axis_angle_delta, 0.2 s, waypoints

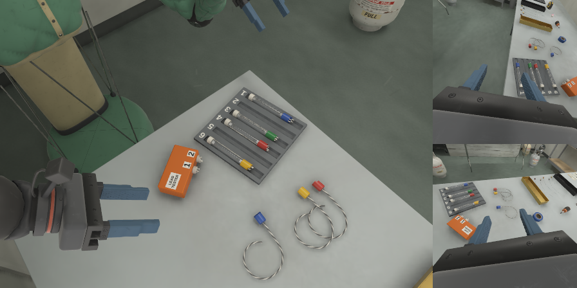R 876 -99 256, 45 73 -51, 89 -30 35, 62. L 664 436 189, 85 -4 -53, -5 -100 0, 74. Camera 1091 -120 746, -39 32 -86, 68 73 -4

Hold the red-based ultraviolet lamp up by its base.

right position: 0.8 3.3 -1.2; rotation: -0.76 -0.44 0.49 17.9; gripper: 3.6
left position: 5.3 -7.7 -3.7; rotation: -0.24 0.72 0.65 0.4; gripper: 5.3
